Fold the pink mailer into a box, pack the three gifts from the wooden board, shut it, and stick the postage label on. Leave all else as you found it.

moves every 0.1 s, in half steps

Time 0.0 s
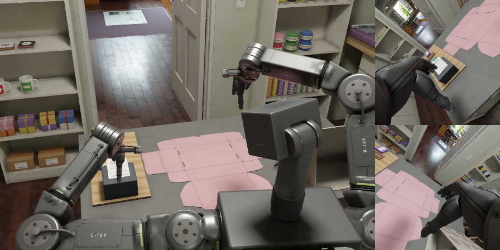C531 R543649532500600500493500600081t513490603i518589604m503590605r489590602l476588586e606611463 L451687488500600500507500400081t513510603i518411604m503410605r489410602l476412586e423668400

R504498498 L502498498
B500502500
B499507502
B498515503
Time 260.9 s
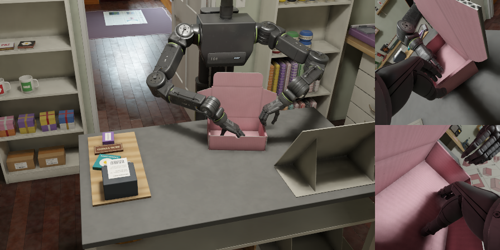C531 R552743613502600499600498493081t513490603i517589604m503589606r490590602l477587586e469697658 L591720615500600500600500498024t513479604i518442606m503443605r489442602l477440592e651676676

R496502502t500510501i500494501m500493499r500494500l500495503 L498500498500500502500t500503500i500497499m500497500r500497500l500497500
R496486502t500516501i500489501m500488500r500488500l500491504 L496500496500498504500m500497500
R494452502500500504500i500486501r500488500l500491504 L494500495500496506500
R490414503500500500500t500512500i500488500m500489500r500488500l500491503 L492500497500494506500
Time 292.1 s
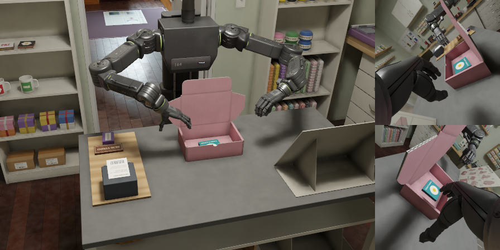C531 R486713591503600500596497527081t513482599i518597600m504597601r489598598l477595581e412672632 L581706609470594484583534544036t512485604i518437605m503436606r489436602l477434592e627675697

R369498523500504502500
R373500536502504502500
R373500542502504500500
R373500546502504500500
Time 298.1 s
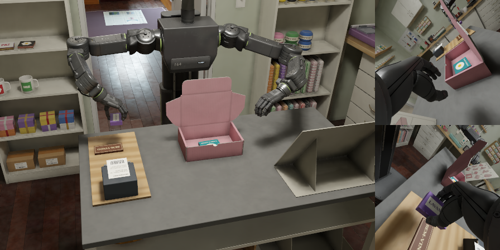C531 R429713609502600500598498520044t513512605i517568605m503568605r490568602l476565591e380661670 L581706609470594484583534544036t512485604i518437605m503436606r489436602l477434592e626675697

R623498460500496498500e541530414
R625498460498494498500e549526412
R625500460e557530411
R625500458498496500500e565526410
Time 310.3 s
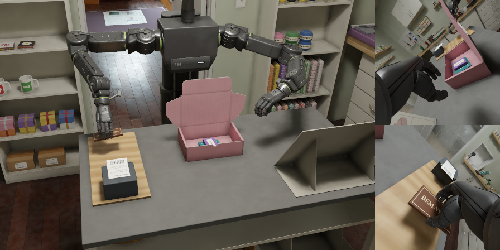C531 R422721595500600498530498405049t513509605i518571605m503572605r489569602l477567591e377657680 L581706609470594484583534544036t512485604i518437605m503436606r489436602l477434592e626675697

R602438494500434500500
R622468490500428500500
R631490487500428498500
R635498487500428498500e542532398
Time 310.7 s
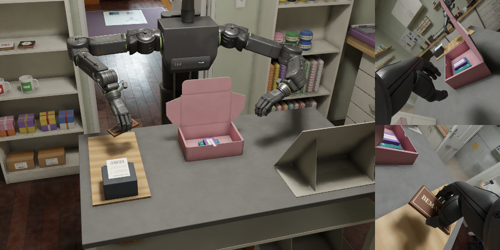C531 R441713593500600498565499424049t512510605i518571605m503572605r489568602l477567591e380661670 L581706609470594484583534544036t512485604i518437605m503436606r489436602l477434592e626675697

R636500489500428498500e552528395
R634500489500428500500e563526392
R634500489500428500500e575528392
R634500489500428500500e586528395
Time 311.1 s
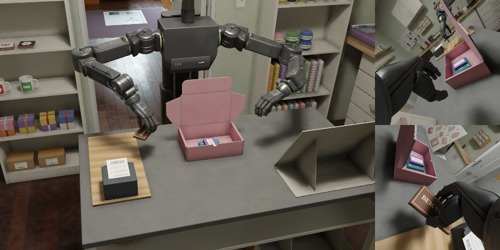C531 R464713591501600499591499459049t512510605i518571605m503572605r489568602l477567591e390666651 L581706609470594484583534544036t512485604i518437605m503436606r489436602l477434592e626675697

R634500493500428498500e598524398
R632500499500430498500
R633498509498430498500
R632498521498430498500
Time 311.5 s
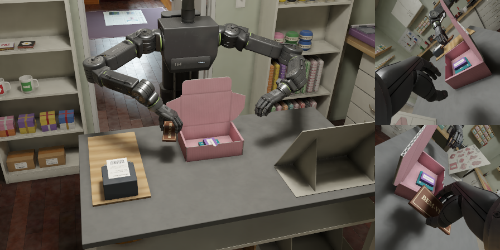C531 R488714589501600500600499502049t512510605i518571605m503572605r489568602l477567591e407670634 L581706609470594484583534544036t512485604i518437605m503436606r489436602l477434592e627674697

R629498536498434498500
R626500544500442500500e614512449
R625502552500462500500e603504459
R621508552
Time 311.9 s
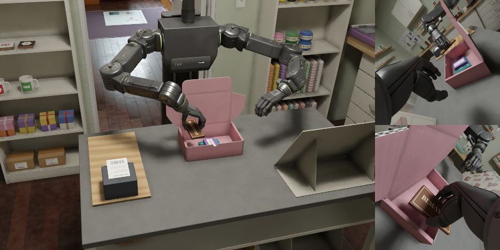C531 R510714596501600501593498536049t512510605i518571605m503572605r489568602l477567591e427672624 L581706609470594484583534544036t512485604i518437605m503436606r489436602l477434592e627675697

R606530550498494498500
R586560543
R553586530
R523596516
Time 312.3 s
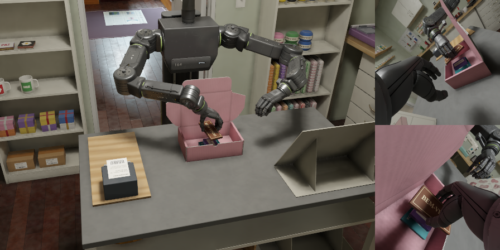C531 R527723603501600500592499540049t512510605i518571605m503572605r489568602l477567591e439677622 L581706609470594484583534544036t512485604i518437605m503436606r489436602l477434592e627675697

R502576506e511534507
R496548502t503530493i499482498m501489498r500497500
R496526502
R498516502
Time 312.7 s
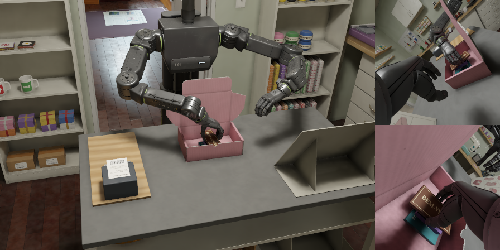C531 R528733604502600500592498539049t513510605i518571605m504572605r489568602l477567591e440682623 L581706609470594484583534544036t512485604i518437605m503436606r489436602l477434592e627675697

R498510500
hold
R496504500
hold
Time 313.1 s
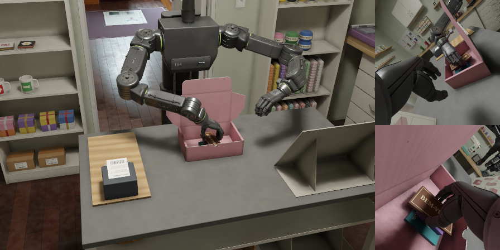C531 R528734604503600499592498539049t514510605i518571605m504572605r489568601l477567591e440682623 L581706609470594484583534544036t512485604i518437605m503436606r489436602l477434592e627675697

Rt500530493
hold
Rt500522496i499487499m500492499r500498500
Rt500506500i500496500m500498500r500499500
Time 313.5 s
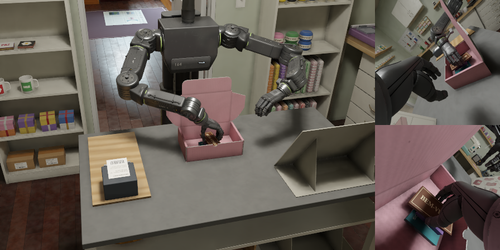C531 R528734604503600499592498539050t514509605i518571605m504572606r489568601l477567591e440682623 L581706609470594484583534544036t512485604i518437605m503436606r489436602l477434592e627675697

Rt500499500i500501500m500501500r500501500l500501500
Rt500499500i500501500m500501500l500502500
Rt500499500i500502500m500502500r500503501l500503500
Rt500498500i500502500m500502500r500504501l500503500
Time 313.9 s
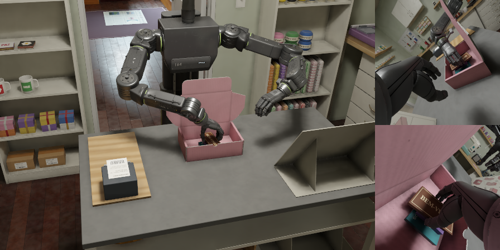C531 R528735604502600500592498539055t514507605i518574605m504574606r490569601l477570592e440682623 L581706609470594484583534544036t512485604i518437605m503436606r489436602l477434592e627675697

Rt500492500i500506500m500506500r500509500l500507500
Ri500509500m500509500r500511500l501508499
Rt499494500i500506500m499506500r500511500
Rt499498500i500501500m499501500r500504500l500504498
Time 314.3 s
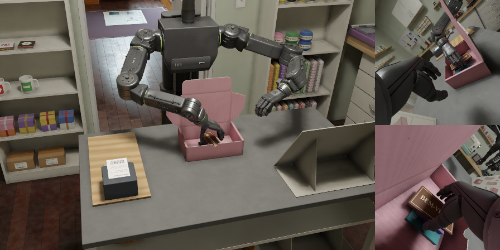C531 R528735603502600500592498539070t513499605i518582605m504582606r490581602l478578591e440682623 L581706609470594484583534544036t512485604i518437605m503436606r489436602l477434592e627675697

Ri500496500m499497500r500499500
Ri500497500
Rt500501500
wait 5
R498492500
R498468498
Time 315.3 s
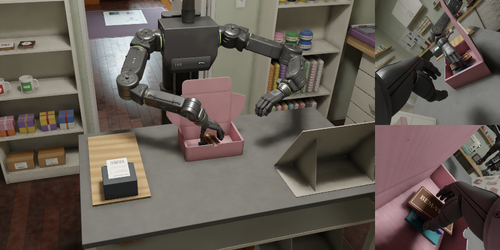C531 R528734603502600500592498539066t513500605i518579606m503579606r490579602l477577591e440682623 L581706609470594484583534544036t512485604i518437605m503436606r489436602l477434592e627675697

R500438496
R500418494
R500420494
R500444496
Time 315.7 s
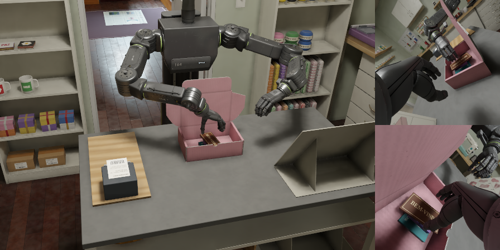C531 R528721602502600500592498539066t513500605i518579606m503579606r490579602l477577591e439677622 L581706609470594484583534544036t512485604i518437605m503436606r489436602l477434592e627675697

hold
hold
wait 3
R496500502
R494500502
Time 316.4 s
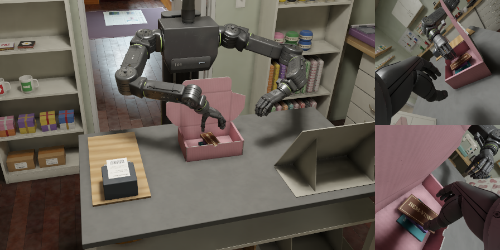C531 R528720602502600500592498539066t513500605i518579606m503579606r490579602l477577591e440676622 L581706609470594484583534544036t512485604i518437605m503436606r489436602l477434592e627675697

hold
hold
hold
R487470487t500501500i500497500m500498500r500496500l499497501 L495494510509488507500
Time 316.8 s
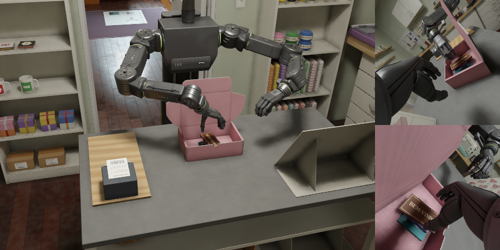C531 R528720602502600500592498539066t513500605i518579606m503579606r490579602l477577591e439676622 L581706609470594484583534544036t512485604i518437605m503436606r489436602l477434592e627675697

R471444470t500507500i500492500m500492500r500490500l499491501e494468495 L490488519517476515500
R446440452502506500500t500510500i500489500m500489500r500487500l500489501e478468498 L488484527524468520500
R423458444508512497500t500509500i500489500m500488500r500489500l500498499e460480505 L486482529524466522500
R407478437519530492500t500509500i500496500m500495500r500495500l500498499e445498513 L486484529526466524500
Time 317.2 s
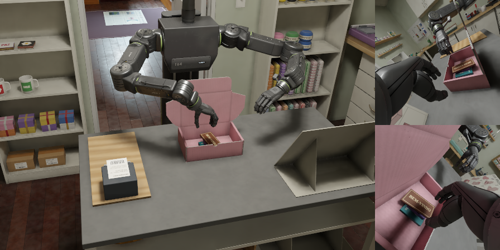C531 R518711594503600503594496535045t513510605i518567606m503567606r490566602l477568592e435672622 L580703614461592491569536563036t512485604i518437605m503436606r489436602l477434592e628673702

R398488434529548488500t500499500i500499500m500498500r500497500 L486484529526466524500
R396490434537562485500t500506499i500495499m500497499l500497500 L486484529526466524500
R393490441541568485500t500500499i500497499 L486484529526466524500
R390482455541568485500i500499500m500499500 L486484529524468524500
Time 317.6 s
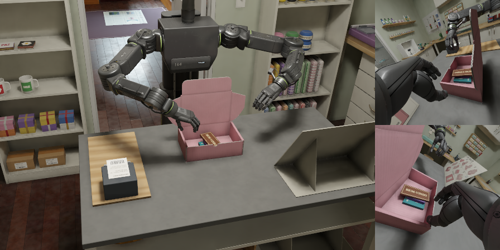C531 R501709583516596521599484497038t513513604i518563605m503564605r490564602l477566592e422673626 L577701619450586496549532581036t512485604i518437605m503436606r489436602l477434592e630670709

R387476471541568485500t500510498i500495499m500496499e410500548 L488484531524468524500
R389466493541568483500t500502500i500500501m500499500e399492560 L488484531526468524500
R393460515541568483500t500507500i500497500m500498500e392482573 L488484531526466524500
R407456544541566483500t500497501i500503501m500501501 L486484531526466522500
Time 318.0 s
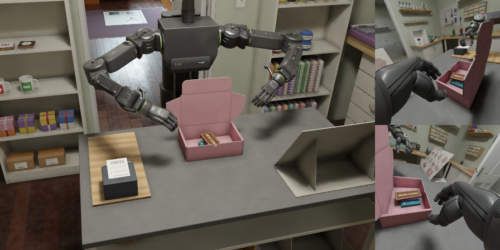C531 R482703583537587532586480453031t513518604i518562605m503562605r490564602l477566592e405672636 L575698624439579497527524593036t512485604i518437605m503436606r489436602l477434592e631667716

R423456570541566483500m500501500 L486484531526466522500
R451462592541566483500i500502500 L489486533526468524500
R475470606541566485500 L488486531526466524500
R491476615543566484500 L490486531526466524500
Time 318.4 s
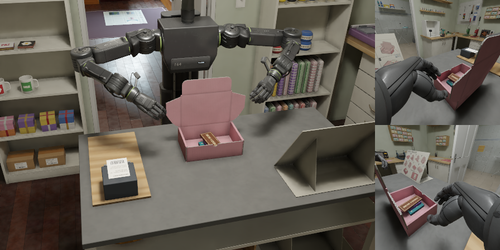C531 R475696598559574532558489419036t513516604i518564605m503563605r490564602l477566592e387666655 L572695629429571495504511599036t512485604i518437605m503436606r489436602l477434592e631663723

R499480612541562483500 L490486529524468522500
R503484580529544486500 L494490521517478515500
R501490542 L495494512
hold
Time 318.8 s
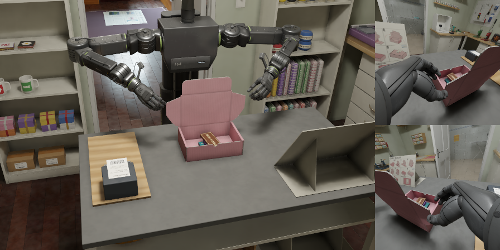C531 R475694611571565526536499407036t513515604i518564605m503563605r490564602l477566592e380661670 L571693632424565493491501600036t512485604i518437605m503436606r489436602l477434592e631661728

hold
hold
hold
hold
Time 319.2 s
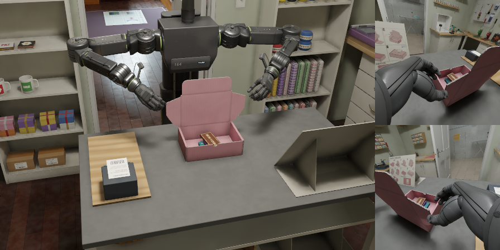C531 R475694610571565527536499407036t513515604i518564605m503563605r490564602l477566592e380661670 L571694632424565493491501600036t512485604i518437605m503436606r489436602l477434592e631661728

R500498504
R502498504
L500498502
hold
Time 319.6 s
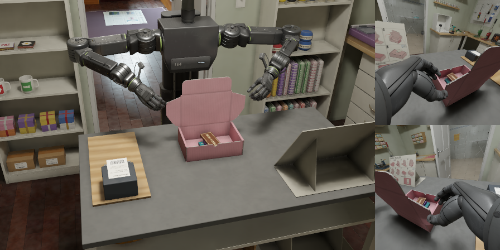C531 R476694611571565527536499407036t513515604i518564605m503563605r490564602l477566592e380661670 L571694632424565493491501600036t512485604i518437605m503436606r489436602l477434592e631661728

hold
hold
hold
R510510505 L488510501
R521520508 L476520498500502502500
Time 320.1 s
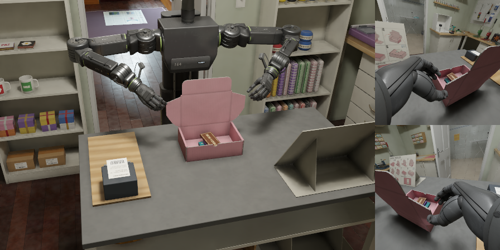C531 R477694611571565527536499407036t513515604i518564605m503563605r490564602l477566592e380661670 L570694632424565493492501600036t512485604i518437605m503436606r489436602l477434592e631661728

R531526512500498502500 L468528497
R533528513 L467530495500502500500
R533528513498498502500 L468530497500502500500
R531526514 L470528498
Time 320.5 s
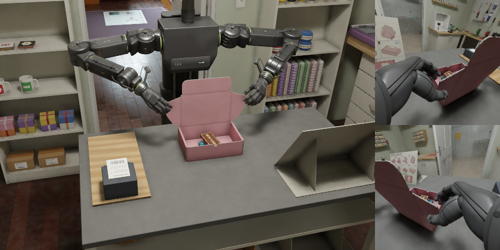C531 R482700613570566528537499407036t513515604i518564605m503563605r490564602l477566592e381663666 L565700631424565494493501600036t512485604i518437605m503436606r489436602l477434592e631664724

R521518510 L478518500498502500500
L488508501
hold
hold
R500498502
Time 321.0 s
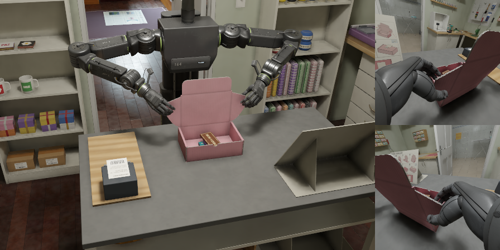C531 R484701614570566527537499407036t513515604i518564605m503563605r490564602l477566592e382665664 L563701631424565494494501600036t512485604i518437605m503436606r489436602l477434592e631665722

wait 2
R500500500 L500500500
R500500500
R500500500 L500500500
L500500500
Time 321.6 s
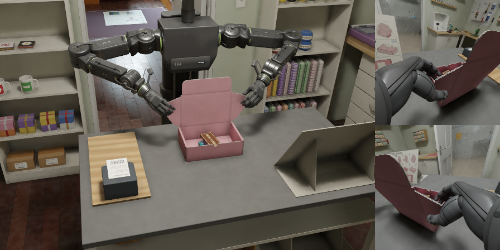C531 R485702613570566527537499407036t513515604i518564605m503563605r490564602l477566592e382665663 L563702631424565494494501600036t512485604i518437605m503436606r489436602l477434592e631666721

hold
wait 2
Rt500505500i500495500m500495500r500495500l500495500 Lt500495500i500505500m500506500r500506500l500504500
hold
Rt500505500i500495500m500495500l500495500 Lt500495500i500505500m500506500r500506500l500504500
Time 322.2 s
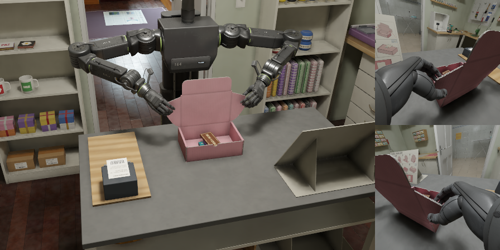C531 R485702613570566527537499407027t513519604i518559605m503559605r490560602l477561592e383665663 L563702630424565494494501600028t512481604i518441605m503442606r489441602l477438592e631666721

Rt500504500i500495500m500495500r500496500l500495500 Lt500496500i500505500m500506500r500506500l500504500
Rt499504500i500495500m500495500r500496500l500495500 Lt500496500i500505500m500506500r500506500l500504500
Rt499504500i500495500m500495500r500496500l500495500 Lt500496500i500505500m500506500r500506500l500505500
Rt500504500i500495500m500495500r500496500l500495500 Lt500496500i500506500m500506500r500506500l500505500
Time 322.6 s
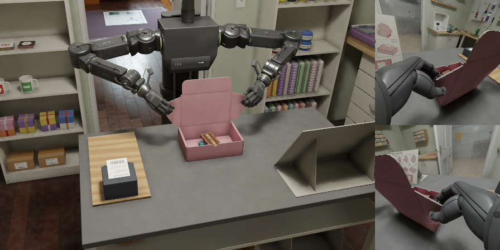C531 R485702613570566527537499407017t512524605i518554605m503554605r490555602l477556592e383665663 L563702630424565494494501600017t512477604i518447605m503448606r489448603l477443592e631666721

Rt500504500i500495500m500495500r500496500l500495500 Lt500496500i500506500m500506500r500506500l500505500
Rt500504500i500495500m500495500r500496500l500495500 Lt500496500i500506500m500506500r500506500l500505500
Rt500505500i500495500m500495500r500496500l500495500 Lt500496500i500506500m500506500r500506500l500505500
Rt500505500i500494500m500495500r500496500l500495500 Lt500495500i500506500m500505499r500505499l500505500
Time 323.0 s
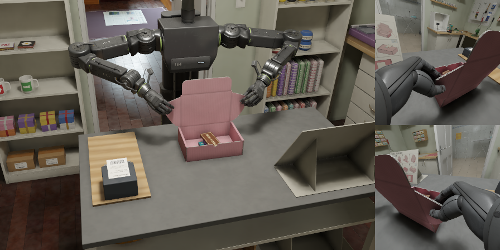C531 R485702613570566527537499407006t513529605i518548606m503547605r490550602l477549592e383665663 L563702630424565494494501600005t513472604i518454606m503456606r489455603l477449592e631666721

Rt500505500i500494500m500495500r500496500l500495500 Lt500495500i500506499l500505500
Rt500505500i500495500m500495500r500496500l500495500 Lt500495500l500505500
Rt500504499i500497499m500499500r500494500l500494500 Lt500496499i499503499r500503500l500507500
Rt501512495i499493496m501498498r500492500 Lt501488495i499507497m500503498r500505500l500507500
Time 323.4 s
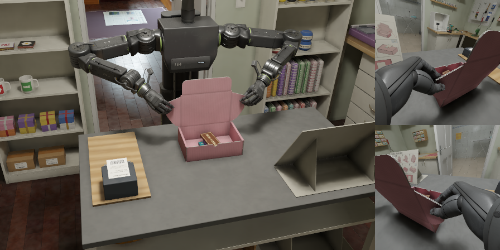C531 R485701613570566527537499407000t513531605i518544606m503544606r490545602l477543592e382665663 L563702630424565494494501600000t512470605i518456606m503457605r489459602l477456592e631666721

Rt502520491i499489495m501496497 Lt502481491i498511495m500505497
Rt503522490i499488494m501495497 Lt503479491i499513495m501506497r501503499
Ri499487494m500494497r501496498l500498500 Lr501504498
Lt502480491
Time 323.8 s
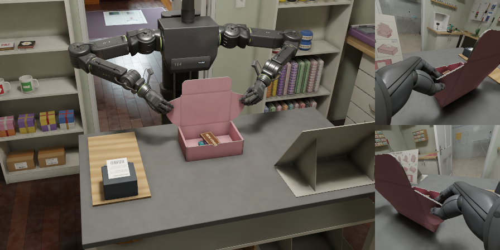C531 R485702613570566527537499407000t513533604i519543605m504543604r490541602l477541592e382665663 L563702630424565494494501600000t514469604i523459605m504459604r489461602l477460592e631666721

Rm500495498 Lt501479491m500504498r501503499
Rm500496498
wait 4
Lt500478490i494511494
R504498496498492504500 L500498496502510494500
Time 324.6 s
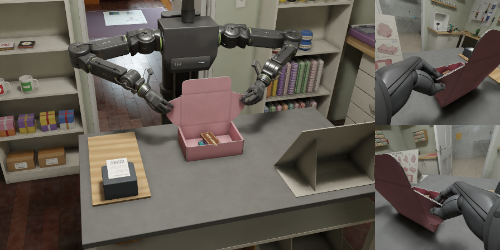C531 R485701613570566527537499407000t514533604i519543605m503543604r490541602l477540592e382665663 L563702630424565494494501600000t514470604i521459605m504459604r490461602l477460592e631666721

R507498485495476512500 L499498484503526486500
R512496479493464519500 L498496474500540478500i498512495r501504498
R514496479490456519500 L496496472498546476500
R516494481488456519500e536508445 L494496474496544476500
